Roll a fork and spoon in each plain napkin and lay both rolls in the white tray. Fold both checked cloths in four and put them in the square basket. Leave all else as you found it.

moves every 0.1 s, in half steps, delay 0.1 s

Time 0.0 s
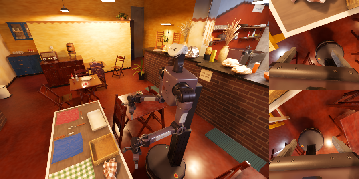C529 R492715492500600500493500600110e575678522 L503740387500600500493500600110e588679417

R502498502 L502498502
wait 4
R504490520501506504500 L505484493497494503500e497500495
R507478539504512507500 L511468483495488505500
R509466559506516509500 L517452474494484510500
R510458574507520511500 L518442471492480512500
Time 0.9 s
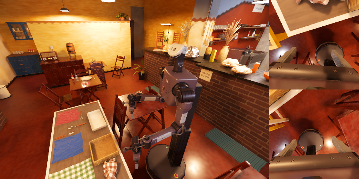C529 R493712496498600502498498600110e577679524 L503737385498600498489502599110e589679417

R512458581507522511500 L517438467492478510500
R512456579507524513500 L517438467492476510500
R509456578507524513500 L517438465490476510500
R511456577507522513500 L516438464490478510500
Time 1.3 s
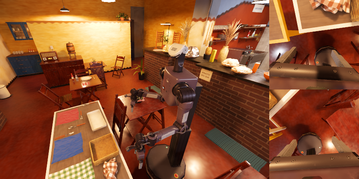C529 R495703512489599508515494599110e583679531 L507724378491599491472506596110e594679419

R511456577507522511500 L518438463492478510500
R511456577507522511500 L519438465492478512500
R511456577509522512500 L519438465490478512500
R514456579509524512500e513496522 L517438465490478510500e503500493
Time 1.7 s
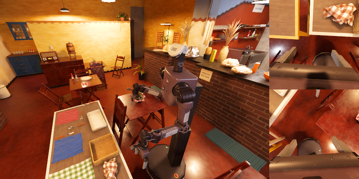C529 R497693529482597515532492594110e587678537 L510710370484597483455509589110e597679419

R514456579507524513500 L519436465490476510500e493500495
R511456577507522513500 L519436465492476510500e491500498
R511454577509522512500 L519438465492478510500e494500491
R513456577507522511500 L519438465490478510500e496502484
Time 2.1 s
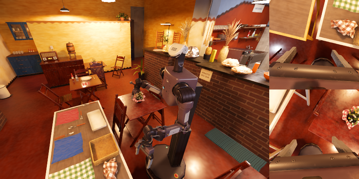C529 R500684547477594524549490587110e590677541 L514697362481594473439510579110e597678419

R513456577507524511500 L520438463490478510500e498502480
R514454579509524512500 L520436463492478512500e500500471
R514454579509522512500 L520436463492476512500e501498467
R513454577507522513500 L521438465490476510500e496498466
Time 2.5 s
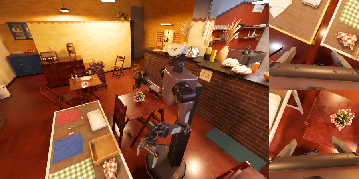C529 R502674564473590533564491576110e590677544 L518683354478590463426509567110e596679415

R513454577507524513500 L521438465490478510500e492498465
R514454579509524512500 L521438465490478510500e490496463
R514454579509522512500 L519436465490478510500e487494462
R513456577507522513500 L521436465492478510500e486494458
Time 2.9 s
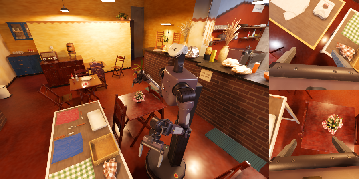C529 R505665579472587541576494565110e587677547 L522671347478586455416507554110e594678408

R515456577507524513500 L523436464492478512500e486492456
R515456575508522510500 L521440465490478510500e486490456
R512464561506518509500 L516452472492482508500e490490463
R509476541504512507500 L512466481495488507500e492492473
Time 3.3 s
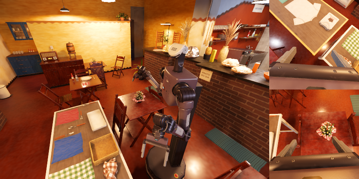C529 R508654598472581552587498549110e583675553 L526655338480581444407502537110e591677399

R507488521503506503500 L508482490e496496484
L505494497500498500500e498498492
R504498499 Le500500498
hold
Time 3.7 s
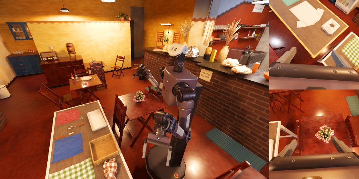C529 R509651604473579555590500544110e582675555 L527651335480579442405500531110e590676395

hold
hold
L502500502
R504498501 L504500501
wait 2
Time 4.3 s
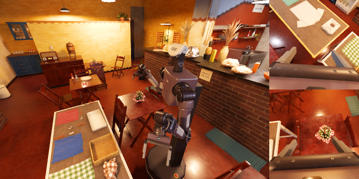C529 R509651603473579555590500544110e582675555 L527651336481579442405500531110e590676396

hold
B500500498
B500500492
B500500484
L502498502 B500500475
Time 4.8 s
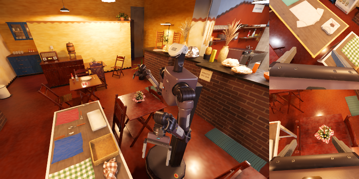C529 R510651604474579555590500543110e583675555 L526651336480579442405500532110e589676396

B500500467
B500500459
B500500452
B500500446
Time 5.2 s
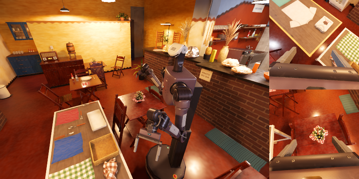C529 R523651613479579558594500534110e590675557 L513651344475579444409500541110e581676397

B500500440
B500500434
B500500429
B500500426
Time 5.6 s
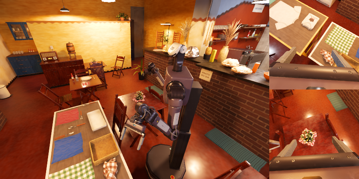C529 R546651623488579560598500519110e606675557 L494651360466579449416500555110e567676403

B500500423
B500500421
B500500419
B500500419
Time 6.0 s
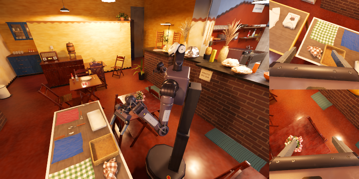C529 R586651633504579561600500493110e625675554 L467651392454579459434500575110e551676413

B500500420
B500500422
B500500424
B500500428
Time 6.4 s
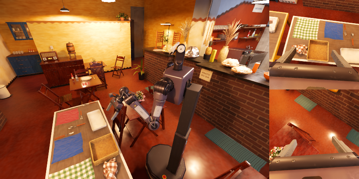C529 R621651632518579559596500471110e644675546 L453651423446579470451500587110e538676427

B500500431
B500500436
B500500442
B500500449
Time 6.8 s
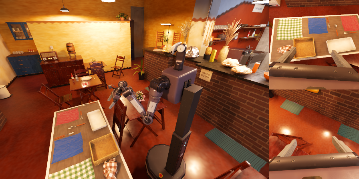C529 R659651623531579553586500449110e658675536 L445651461441579484474500597110e529676442

B500500456
B500500463
B500500470
B500500479
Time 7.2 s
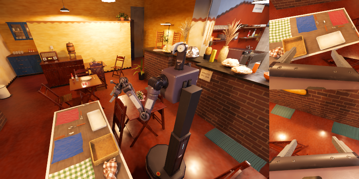C529 R679651614538579548578500437110e666675527 L444651483439579492488500599110e525676452

B500500488
B500500495
hold
hold
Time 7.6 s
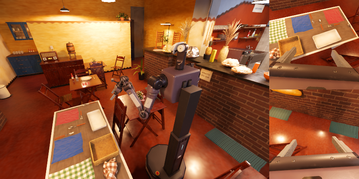C529 R685651610541579546575500434110e668675524 L445651490439579495492500600110e524676456

R487516495497502503500 L510516508501500496500
R472534494494504508500 L521534522502498489500
R457552493490506510500 L530552532501498485500
R445564492489508513500 L536564541502498483500
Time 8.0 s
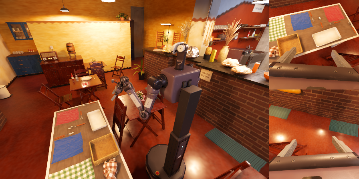C529 R682655610539581544574500433110e668675523 L447655493442581495492500600110e525676455

R441568491487510515500 L539568545504496481500
R440568489487508515500 L539568545504496481500
R440570489487508515500 L539570545502498481500
R438568489487508515500 L541570544502498481500
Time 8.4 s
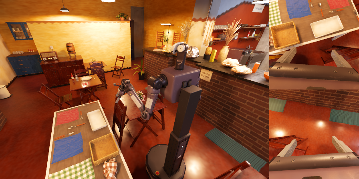C529 R669670608533588533569501428110e668675520 L455669503454589495489499599110e529677454

R441566491487508515500 L541568544503498479500
R441568491485508516500 L539568545503498479500
R439568491485508516500 L539566547504496481500
R441564491487508515500 L539564545504496483500
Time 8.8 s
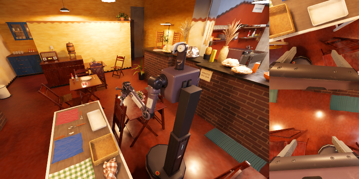C529 R655685607525595521564501423110e664676518 L463685513468595496487500599110e533677456

R453550492490506512500 L530550534503498485500
R470534492494504508500 L521534522502500489500
R487516495 L512516510
R497504497
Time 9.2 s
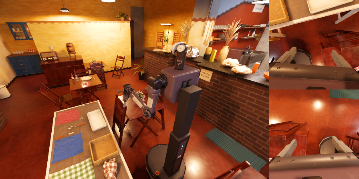C529 R645697605517598512560500420110e659677518 L470697521479598497485500599110e536678459

hold
R502498498
hold
hold
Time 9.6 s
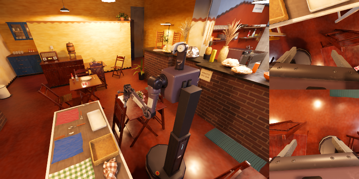C529 R644697605517598512560500420110e659677518 L471697521479598497485500599110e536678459

L500500498
hold
L500498498
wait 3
B500498500
B501494500
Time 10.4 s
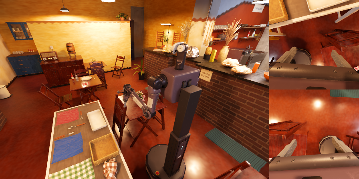C529 R644697605517598512560500420110e659677518 L470697521479598497485500599110e536678459

B503488500
B505481500
B506474500
B507468500
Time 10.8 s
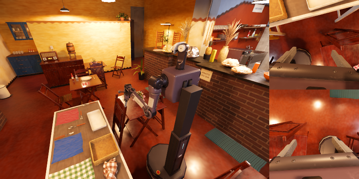C529 R646697607517598513560500420110e663677521 L472698523479598497485500599110e540678463

B509462500
B510457500
B511453500
B512449500
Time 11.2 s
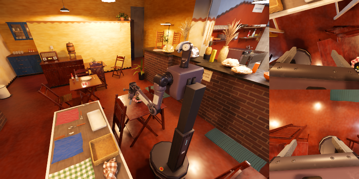C529 R661697619517598512560500420110e676677532 L487697535479598497485500599110e553678473

B513445501
B513442501
B513439500
B514438500
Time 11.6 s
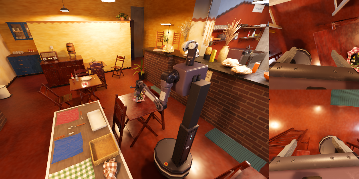C529 R677697633517598512560500420110e695677548 L503697548479598497485500599110e572678489

B515436500
B515436501
B515436501
B515437500
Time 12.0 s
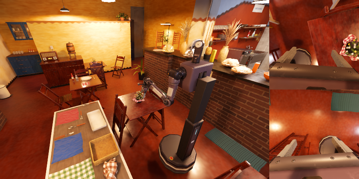C529 R700697651517598512560500420110e717677566 L526697567479598497485500599110e594678507

B514438500
B513440500
B513443501
B513446500
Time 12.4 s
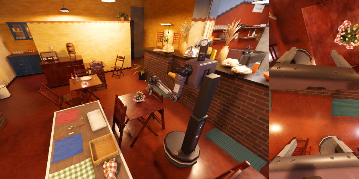C529 R724697672517598512560500420110e739677584 L550697587479598497485500599110e616678525

B512450500
B510455500
B509460501
B508465500
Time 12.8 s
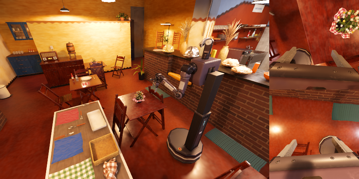C529 R742698687517598512560500420110e757677599 L568697602479598497485500599110e634678540

B507471500
B505477500
B504483500
B502489500
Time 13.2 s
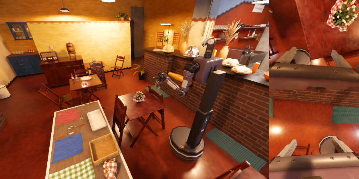C529 R752697695517598512560500420110e767677608 L579697611479598497485500599110e645678549

hold
B503496500
B510491500
B517483500
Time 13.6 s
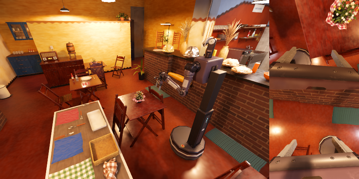C529 R755697697517598512560500420110e770677610 L581697612479598497485500599110e647678551

B523477500
B528471500
B534465499
B538460499
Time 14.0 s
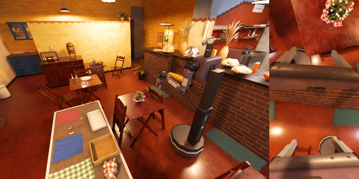C529 R757697707517598513560500420110e774677623 L584697623479598497485500599110e651678564

B542457500
B544455500
B546453499
B547452499
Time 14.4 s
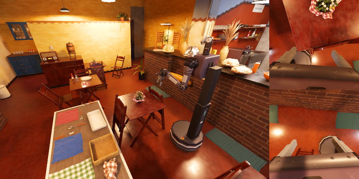C529 R766697731517598512560500420110e783677648 L592697647479598497485500599110e659678589

B547452500
B546452500
B544454499
B541457499
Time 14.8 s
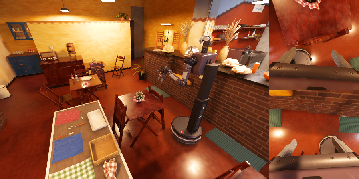C529 R777697763517598512560500420110e792677675 L604697679479598497485500599110e669678617

B538462500
B533466500
B528471499
B522477499
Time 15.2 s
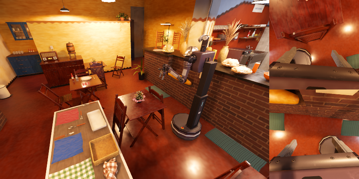C529 R785698784517598512560500420110e801677698 L611697700479598497485500599110e678678640

B516484500
B510490500
hold
B503500500
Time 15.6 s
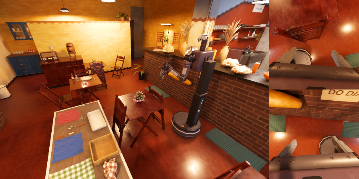C529 R790698797517598512560500420110e804677708 L616697713479598497485500599110e681678650

B506501500
B510500500
B514499500
B519499500
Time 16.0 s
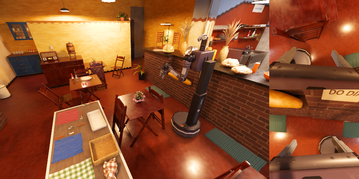C529 R788697797517598513560500420110e803677711 L614697714479598497485500599110e680678652

B523500500
B526500500
B529500500
B533500500
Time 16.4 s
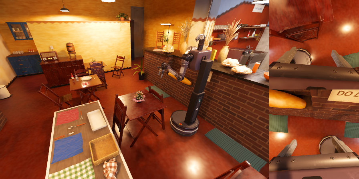C529 R785697806517598512560500420110e799677720 L611697722479598497485500599110e676678661

B536500500
B539500499
B541500499
B544500500
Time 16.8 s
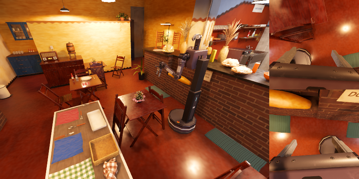C529 R777697821517598512560500420110e792677734 L603697737479598497486500599110e669678675

B547499500
B550499499
B551500499
B552500500
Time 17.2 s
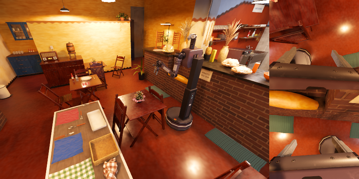C529 R769697839517598512560500420110e783677752 L594697756479598497486500599110e660678694

B554500500
B556500500
B556500499
B557500499
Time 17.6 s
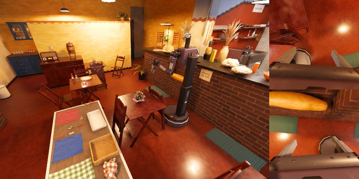C529 R758697861517598512560500420110e773677774 L584697778479598497486500599110e649678716

B557500499
B557500500
B557499500
B557499500
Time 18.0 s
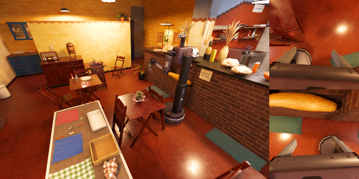C529 R747697884517598512559500420110e762677796 L573697801479598497486500599110e638678738

B555500499
B554500499
B553500500
B551500500
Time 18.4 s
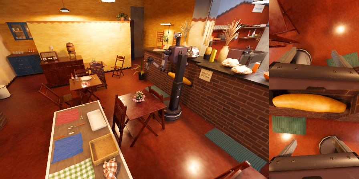C529 R737697906517598512559500419110e751677818 L562697824479598497486500599110e627678761

B549500499
B547500499
B545500500
B542500500
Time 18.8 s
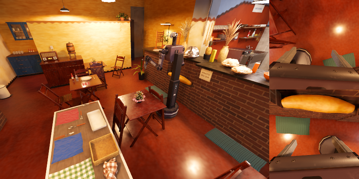C529 R728697923517598512559500419110e741677838 L554697841479598497486500599110e618678781

B540500500
B537500500
B533500500
B529500499
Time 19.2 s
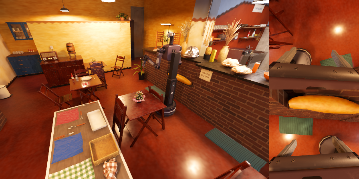C529 R719697942517598512559500419110e734677854 L545697860479598497486500599110e610678797

B526500499
B523500500
B519500500
B514499500
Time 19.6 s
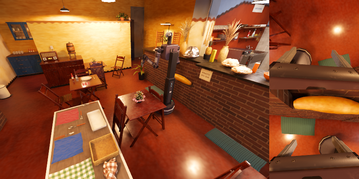C529 R715697952517598512559500419110e728677865 L540697871479598497486500599110e605678808

B510499500
B507500500
hold
B504503500
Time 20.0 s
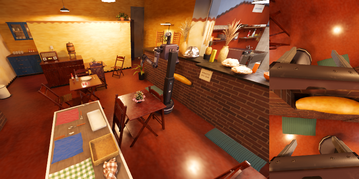C529 R713697957517598512559500419110e726677869 L538697875479598497486500599110e603678812

B509509500
B517516500
B524523500
B530529500
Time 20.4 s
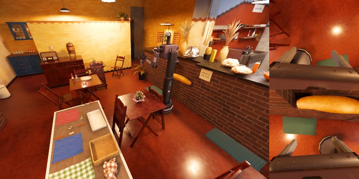C529 R710697958516598512559500419110e721677872 L535697876479598497486500599110e597678814

B535534500
B540539500
B544542500
B546544500
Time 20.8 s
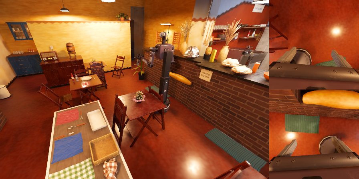C529 R688697966517598512559500419110e701677879 L513697885479598497486500599110e577678822

B547545500
B548546500
B548546500
B546545501
